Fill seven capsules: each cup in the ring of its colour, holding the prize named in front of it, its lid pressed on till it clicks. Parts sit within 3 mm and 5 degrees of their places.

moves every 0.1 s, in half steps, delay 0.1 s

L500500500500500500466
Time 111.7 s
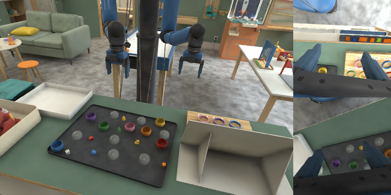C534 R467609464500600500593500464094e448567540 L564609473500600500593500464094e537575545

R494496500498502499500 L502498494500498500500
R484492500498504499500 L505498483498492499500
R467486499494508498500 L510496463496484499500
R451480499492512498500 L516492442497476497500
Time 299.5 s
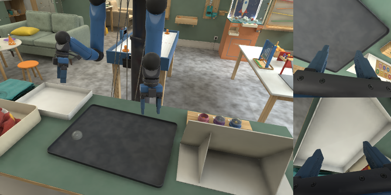C534 R384627477488595471554482418094e417615555 L507629410502596473599501512060e513615494

L391500484502502504500
L391500484504502504500
L391500484506500502500
L389500484506500500500
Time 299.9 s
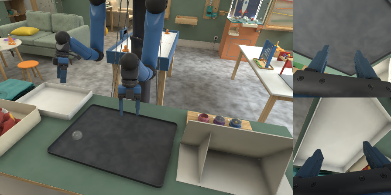C534 R384627477488595471554482418094e417615555 L484629406500597475599503512060e506613487

L389500484506500500500
L391500484506500500500
L391502484
L391508484504500500500
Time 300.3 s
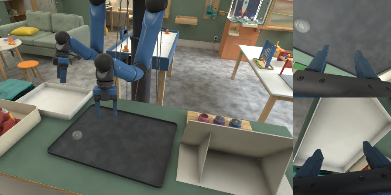C534 R384627477488595471554482418094e417615555 L459629403501598479599501512060e496608478

L393516486504500500500
L397524484502502500500
L405540487502502500500
L419552487
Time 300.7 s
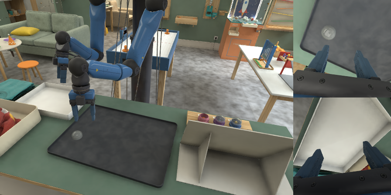C534 R384627477488595471554482418094e417615555 L436634399502598482599500512060e483601471

L450552491
L480542497500500502500
L496526500
L500508500500500500500
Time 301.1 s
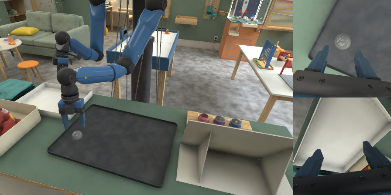C534 R384627477488595471554482418094e417615555 L427644398502598483599500512060e477597468

hold
hold
L500514498
L502528498
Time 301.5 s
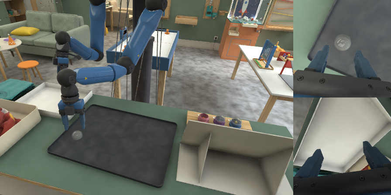C534 R384627477488595471554482418094e417615555 L427644398502598483599500512060e477596468

L502538500
L500542500
L500536502
L500526502
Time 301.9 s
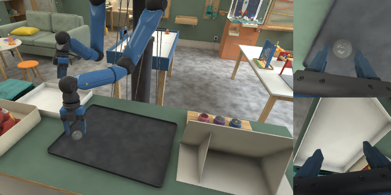C534 R384627477488595471554482418094e417615555 L427653398502598483599500512060e477597469

hold
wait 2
L502500500500500500475
hold
L500500500
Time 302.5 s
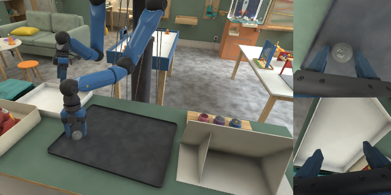C534 R384627477488595471554482418094e417615555 L427655398502598483599500512060e477597469

hold
hold
hold
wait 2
L502476500
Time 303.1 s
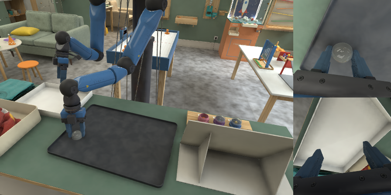C534 R384627477488595471554482418094e417615555 L427656398502598483599500512047e477597469

L506452500
L524434505500498500500
L543424510500496500500
L565432514500494500500
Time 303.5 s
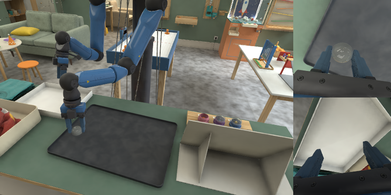C534 R384627477488595471554482418094e417615555 L429647398502598482599500513047e479598470

L583448515500494500500
L595464517498494500500
L601476520498494500500
L603486520498494500500
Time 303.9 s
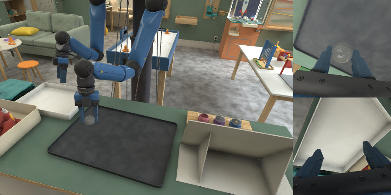C534 R384627477488595471554482418094e417615555 L446634402502598481599501517047e488604474

L603492518496492502500
L605498520496492500500
L605500520498494500500
L605500520498494500500
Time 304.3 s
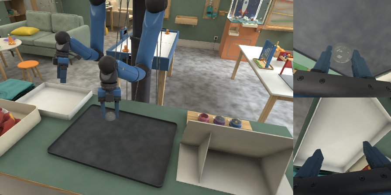C534 R384627477488595471554482418094e417615555 L468632406502598479598503522047e499610482

L603500520498492498500
L603502520496492498500
L603502518496492498500
L603500518498492498500
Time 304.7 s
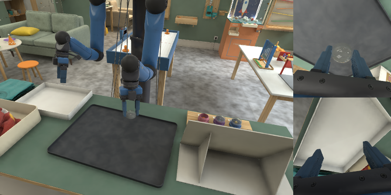C534 R384627477488595471554482418094e417615555 L491632410503597477596504526047e508614491

L603500520498492498500
L603500520500492496500
L603500520500492496500
L603500518500492496500
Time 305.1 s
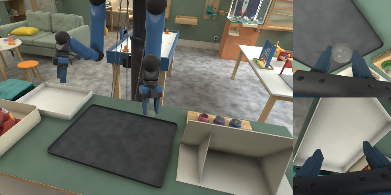C534 R384627477488595471554482418094e417615555 L514632415505597476595503532047e513616498

L605500518500494496500
L605500520500494496500
L603500520502492498500
L603500518502492498500
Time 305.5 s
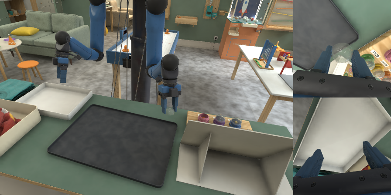C534 R384627477488595471554482418094e417615555 L536632419508597476593502536047e517616501

L603502518504494498500
L603502518504494498500
L605502518504494498500
L601506518504494498500
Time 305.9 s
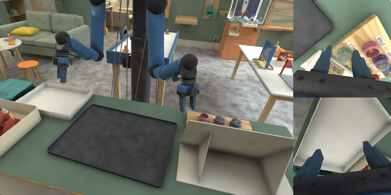C534 R384627477488595471554482418094e417615555 L559632424509597479591501541047e521615498

L593508517504494500500
L571510512506496502500
L546510507508498502500
L522506503
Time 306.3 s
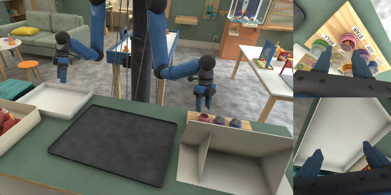C534 R384627477488595471554482418094e417615555 L578634428508598482590500544047e529613493

L506502500502498500500
L500500500
hold
L500502500
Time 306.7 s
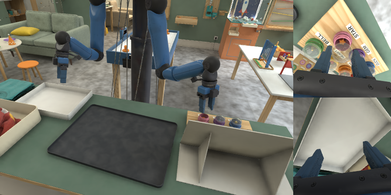C534 R384627477488595471554482418094e417615555 L581635428508599485589500545047e530613492

L500516500
L500530500
L498532500
L498528500
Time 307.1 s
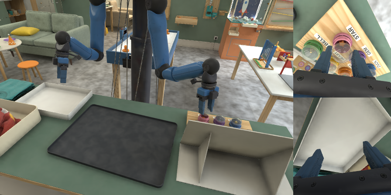C534 R384627477488595471554482418094e417615555 L581639428508599485589500545047e530613493

L500524500
L500520500
L500518500
L500522500
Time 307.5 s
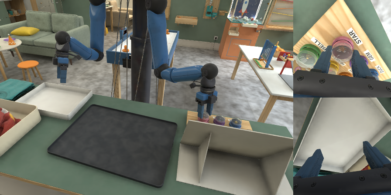C534 R384627477488595471554482418094e417615555 L581644428508598485589500545047e528614494

L500522500
L500522500
L500522500502500502500
hold
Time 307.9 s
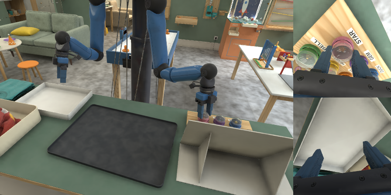C534 R383627477488595471554482418094e417615555 L581644428509598484589500545047e528614495

L500520500
L500510500
L500502500502500502510
L500500500
hold
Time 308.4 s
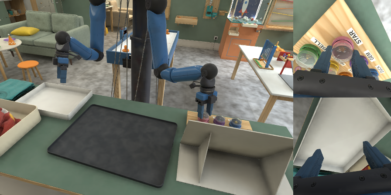C534 R384627477488595471554482418094e417615555 L581644428508598484589500545047e528614495

L500500502
hold
hold
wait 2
L500480500
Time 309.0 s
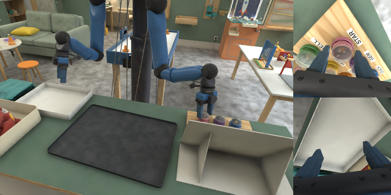C534 R384627477488595471554482418094e417615555 L581644428508598484589500545057e528614495

L500460500
L502442502494500496500
L502430508489500489500
L505428520485500487500
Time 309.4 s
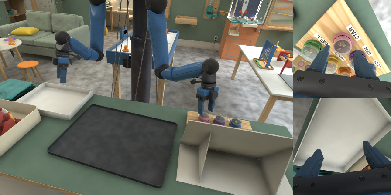C534 R384627477488595471554482418094e417615555 L581636428509598482589500545057e529613494

L508434534485500487500
L511448547487500487500
L513462553491500487500
L511478547494500492500
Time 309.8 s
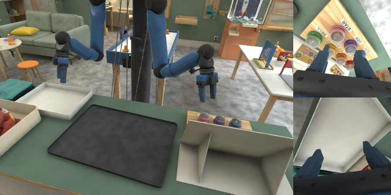C534 R384627477488595471554482418094e417615555 L582622435519594472589496546057e527615498

L508490533496500494500
L505496516
hold
hold
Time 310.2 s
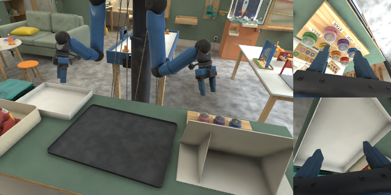C534 R384627477488595471554482418094e417615555 L584619442524592468589493546057e524615502

L500500500
hold
hold
hold
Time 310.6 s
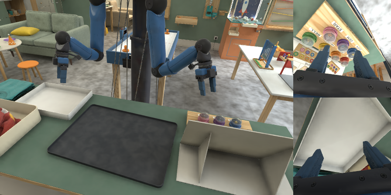C534 R384627477488595471554482418094e417615555 L584619442524592469589493546057e525615502

hold
hold
hold
hold
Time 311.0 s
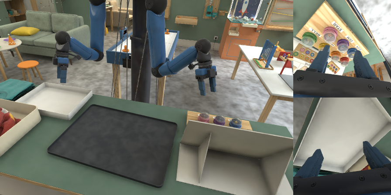C534 R384627477488595471554482418094e417615555 L584619442524592469589493546057e525615502

done
